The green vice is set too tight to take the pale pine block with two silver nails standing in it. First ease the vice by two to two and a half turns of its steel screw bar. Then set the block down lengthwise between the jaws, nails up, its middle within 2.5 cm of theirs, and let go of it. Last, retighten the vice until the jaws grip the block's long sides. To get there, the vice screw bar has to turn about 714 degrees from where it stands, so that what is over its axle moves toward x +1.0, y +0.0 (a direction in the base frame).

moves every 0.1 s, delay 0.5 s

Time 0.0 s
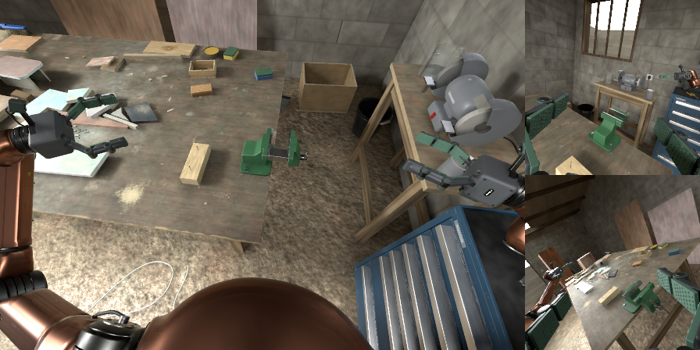C558 R583602333422507562561526575138e639573207 L405602359590507542541512410138e349650261

hold
R500496499 L500496499
R500489498e501493498 L500488498e502492501
R500478498e502486496 L500478498501500500500e503483502
R500470498501500500500e504482496 L500470498e503476502
R500469499e504481497 L500469498e502472502
R500472501e504482498 L500472501e502472501
R500477501e505484500 L500477502499500500500e502474500
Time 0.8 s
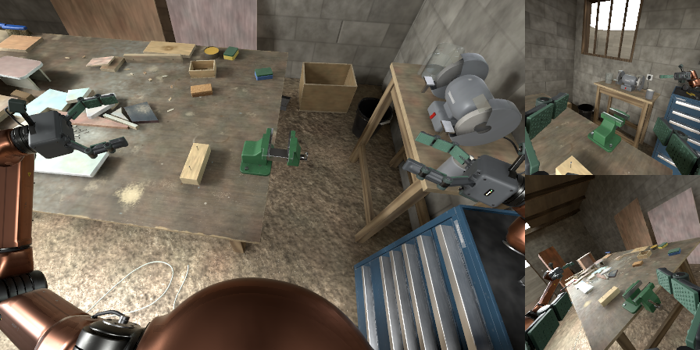C558 R583602333422507562561526575138e639573206 L405602359590507542541512410138e349650261

R500486501499500500500e504489501 Le502482499
R501495501 L500495501
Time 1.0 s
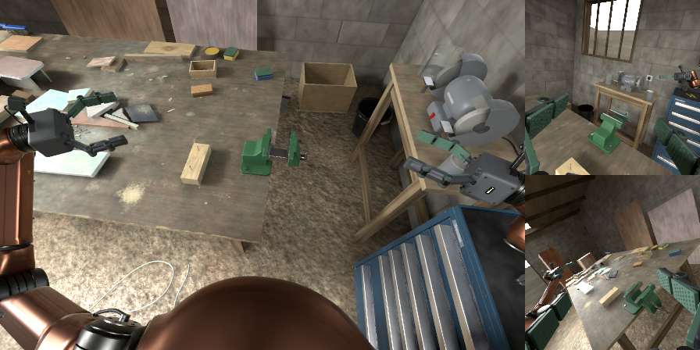C558 R583601335422507562561526575138e640574207 L406601360590507542541512410138e350650263

hold
hold
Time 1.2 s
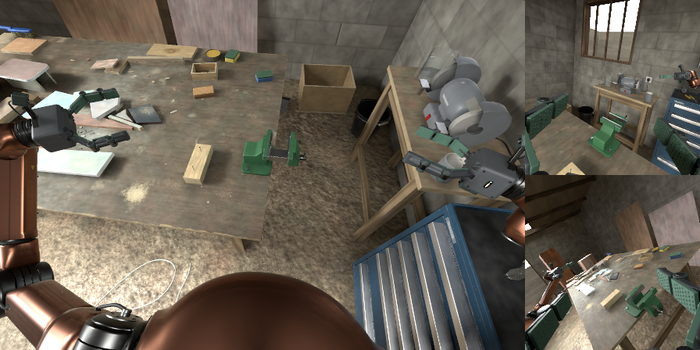C558 R584601338422506562561525575138e641576211 L406601364590507542541513410138e351650267

hold
hold
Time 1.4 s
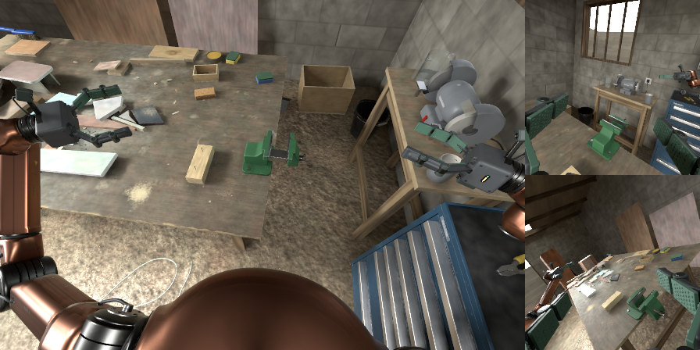C558 R584601341422506562561525575138e642577213 L407601367591507542541513410138e352650270

hold
R500501501
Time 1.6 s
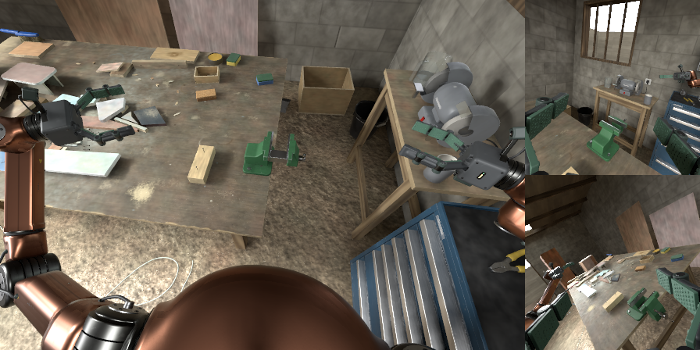C558 R585603343422507562561526575138e643579216 L407603369591507542541512410138e352651272

R500503501501500499500 L500500500
R501508503501499498500
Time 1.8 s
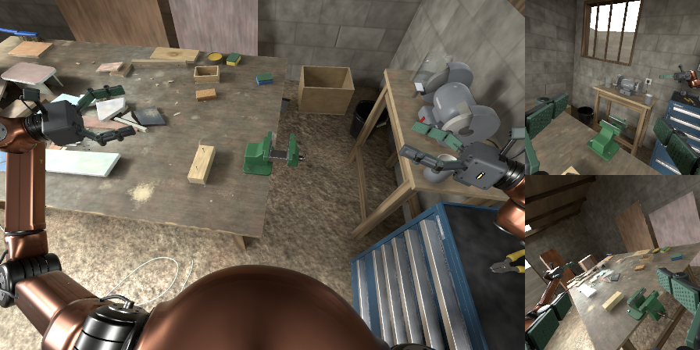C558 R585603343422507562561526575138e643579215 L407603369590507542541512410138e352651272

R502514506502499496500
R502522510502498494500
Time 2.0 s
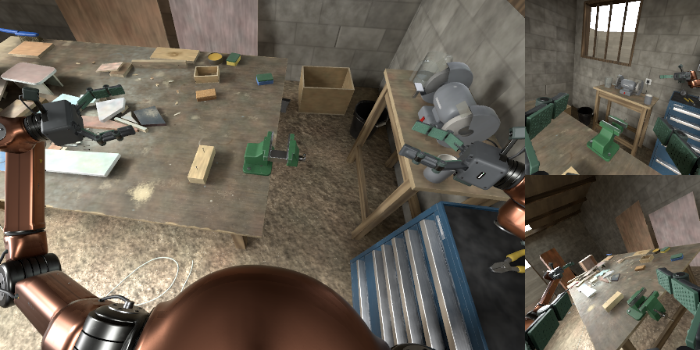C558 R585602343422507562561526575138e643579216 L407603369590507542541512410138e352651272

R500529513502497492500
R497536516502496490500e510527523
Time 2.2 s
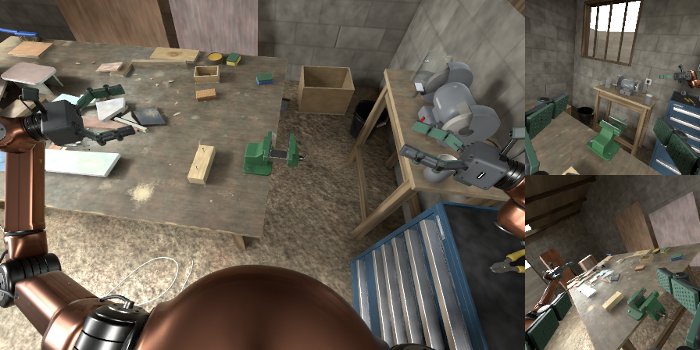C558 R585603343422507562561526575138e643579215 L407603369590507542541512410138e352651272

R492544519503495488500e508526530
R486551522503493485500e506524537
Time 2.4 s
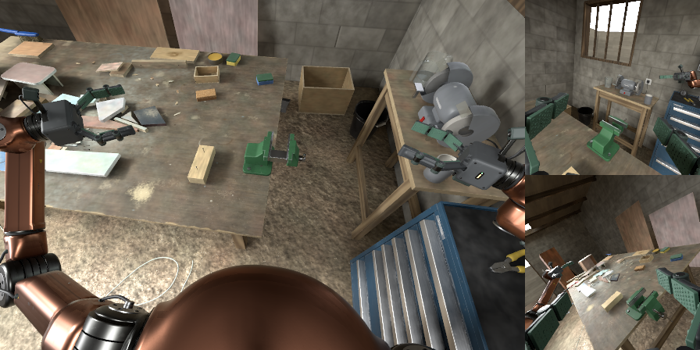C558 R585603344422507562561525575138e644580216 L407603369590507542541512410138e352651272

R479558524502492482500e503523544
R475561525502490480500e500520548
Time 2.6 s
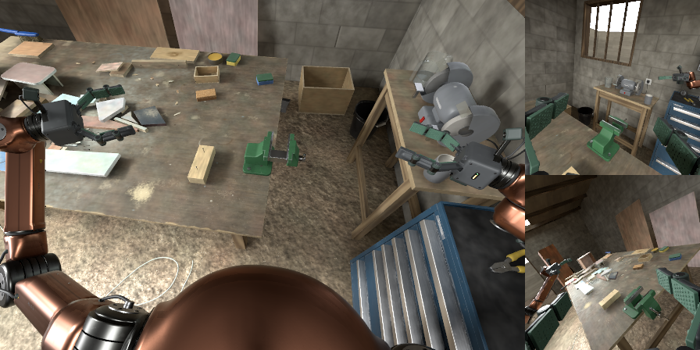C558 R585607345421509561561522576138e645583218 L407603369590507542541512410138e352651272

R471563524502489478500e496517552
R470563523503488476500e492511553
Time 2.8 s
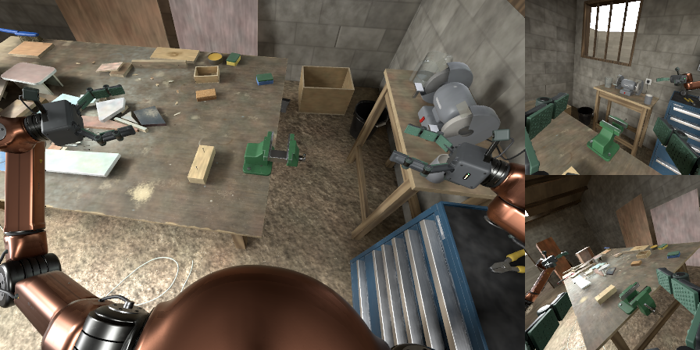C558 R585613348420513559561518578138e647588222 L407603369590507542541512410138e352651272

R471562522503488474500e489505553
R474558520504488474500e485499551
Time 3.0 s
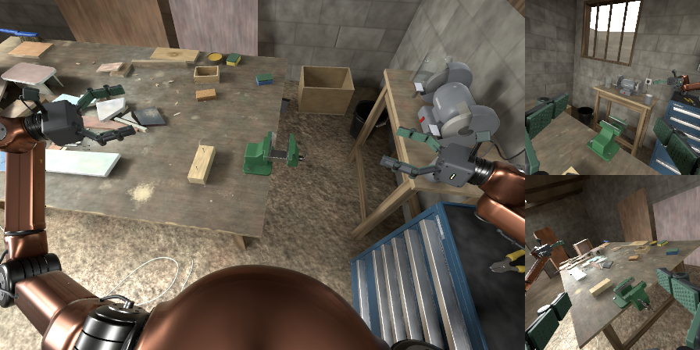C558 R583622352419518557559511580138e648592228 L407603369590507542541512410138e352651272

R479552518504488474500e483495548
R484545515504488475500e481491544 Le500500500
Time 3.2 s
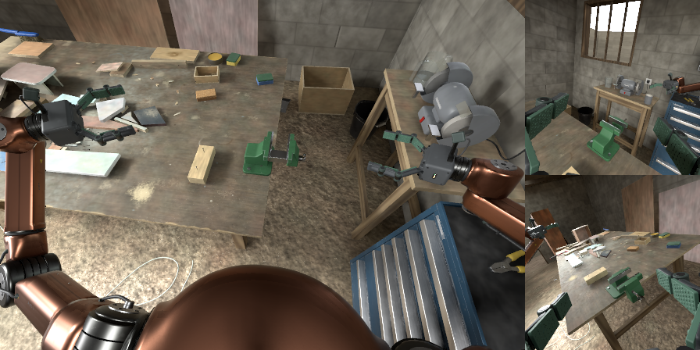C558 R579632356419527552555504583138e648597236 L407603369590507542541512410138e352651272

R490538514504490477500e482489537
R494529512504491480500e484488532
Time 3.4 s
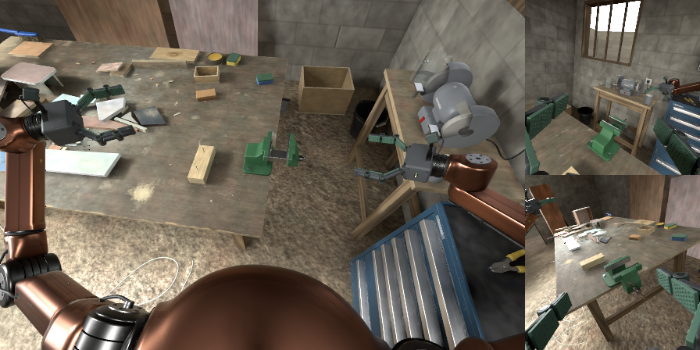C558 R573644361420537547548495587138e647599246 L407603369590507542541512410138e352651272

R497521509503493484500e486488524
R499513506502495489500
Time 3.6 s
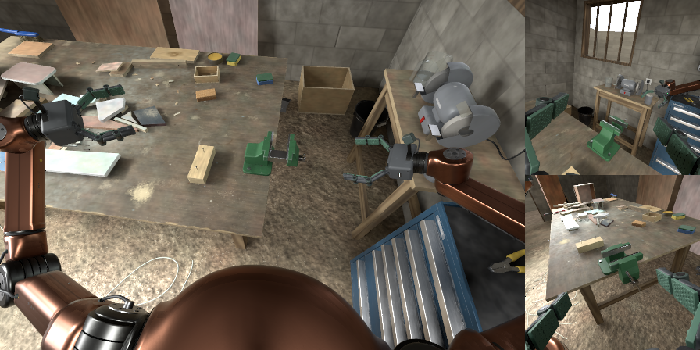C558 R568654364423548542540486591138e645600255 L407603369590507542541512410138e352651272

R500507504501498494500
R501503501
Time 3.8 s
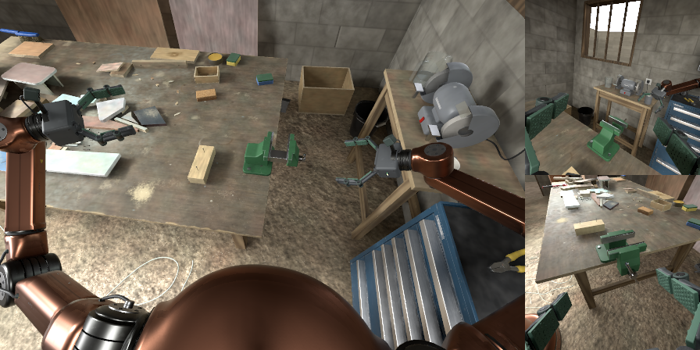C558 R565663367428558537530478593138e642599264 L407603369590507542541512410138e352651272

R500500500500500499500
hold
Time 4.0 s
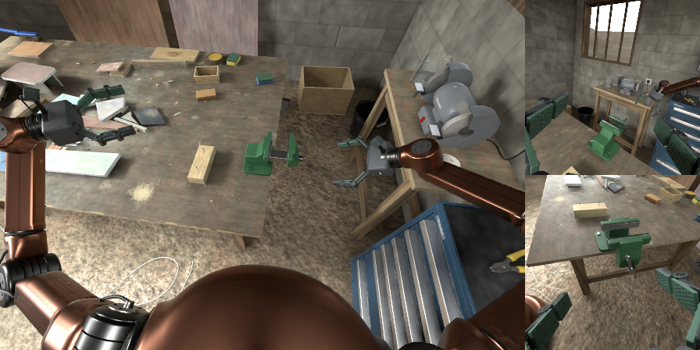C558 R564669370433566535522472594138e639597269 L407603369590507542541512410138e352651272

hold
hold
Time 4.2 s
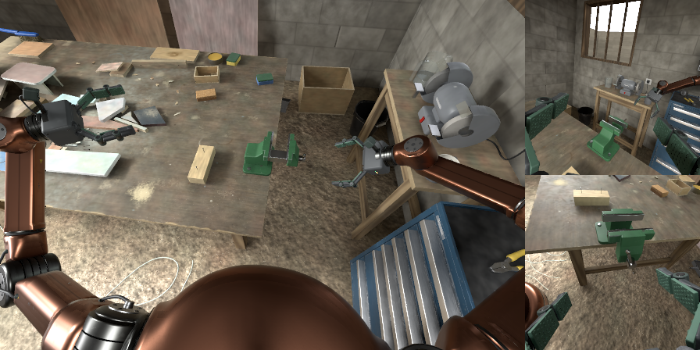C558 R563672371437571533516469594138e637596273 L407603369590507542541512410138e352651272

R497507502500500500460
R493515505500500500460
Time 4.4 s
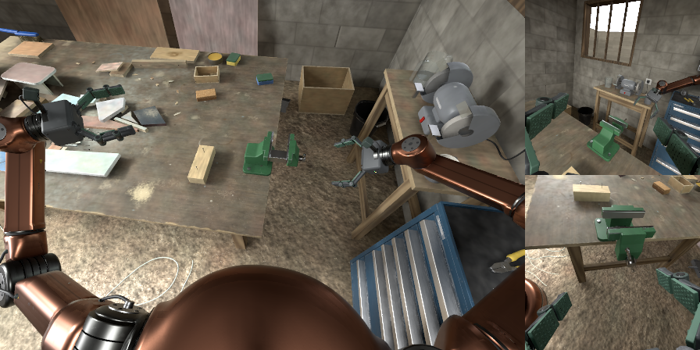C558 R564673371439572533515469594138e636595273 L407603369590507542541512410138e352651272

R490521508500500500460
R490521510500501500460
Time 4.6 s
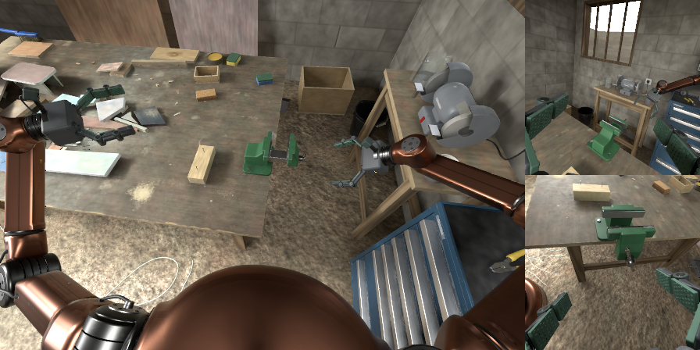C558 R564672372439572533514469594138e636595273 L407603369590507542541512410138e352651272

R490521509500501500460
R489521508500500500460
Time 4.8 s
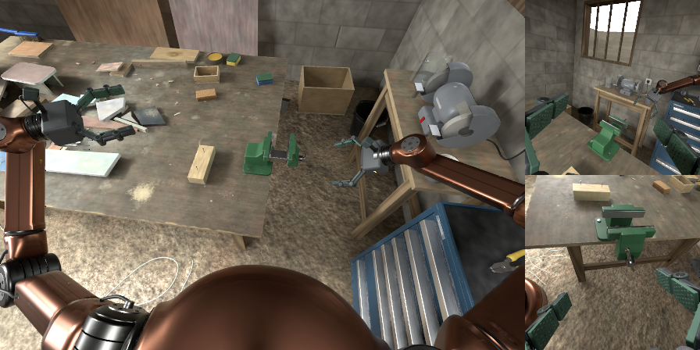C558 R564672371439572533514469594138e636595273 L407603369590507542541512410138e352651272

R489522509501500500460
R489522509501500500460
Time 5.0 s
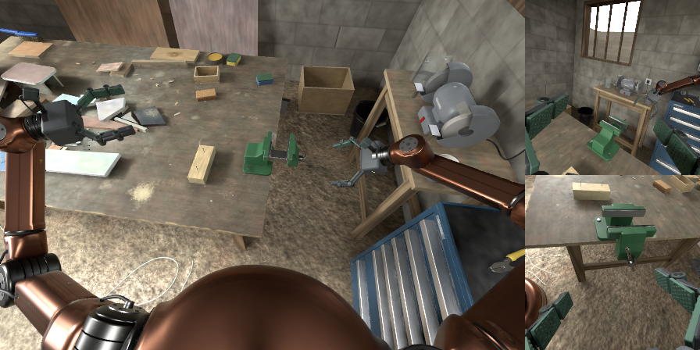C558 R563675372439572533514469594132e635596275 L407603369590507542541512410138e352651272

R489521509500500500460
R489521508500500500460
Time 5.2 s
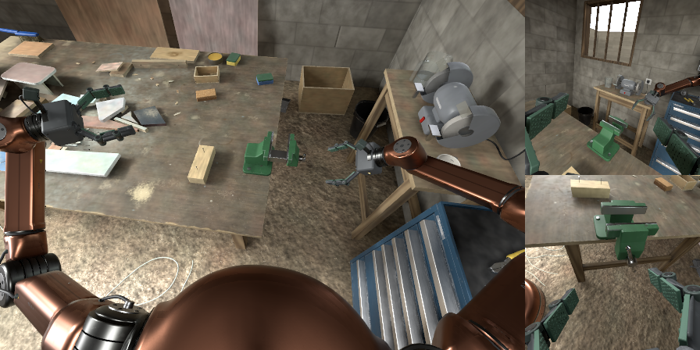C558 R561679374439572533514469594115e634599277 L407603369590507542541512410138e352651272

R488521509500500500460
R488522509500501500460
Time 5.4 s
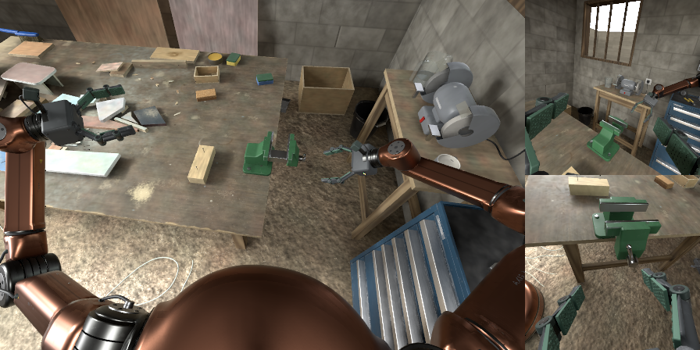C558 R559682376439572533515469594097e633601280 L407603369590507542541512410138e352651272

R488520509501501500460e490512512
R488519508501501500460
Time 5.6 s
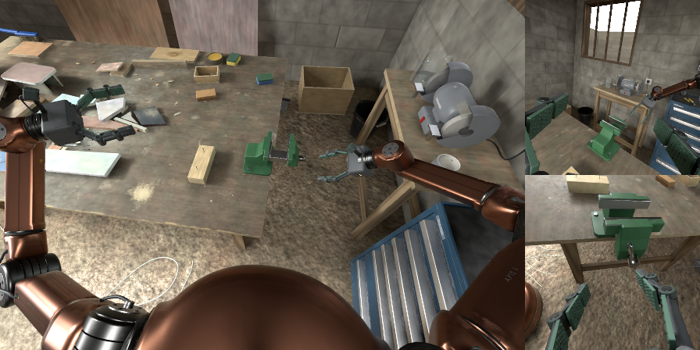C558 R557686377439572533514469594078e632604282 L407603369590507542541512410138e352651272

R485514507500500500467
R482506508
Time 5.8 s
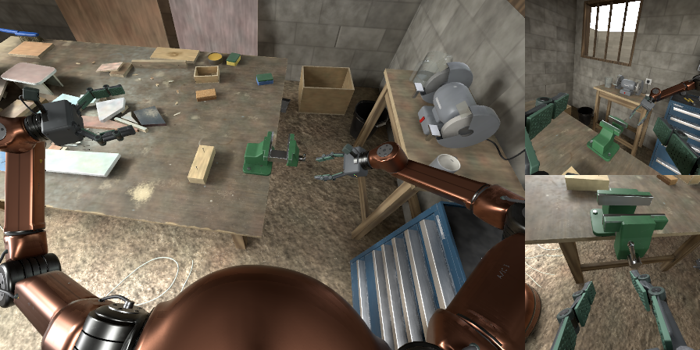C558 R555690379439572533514469594060e630607285 L407603369590507542541512410138e352651272

R478495508
R478487509
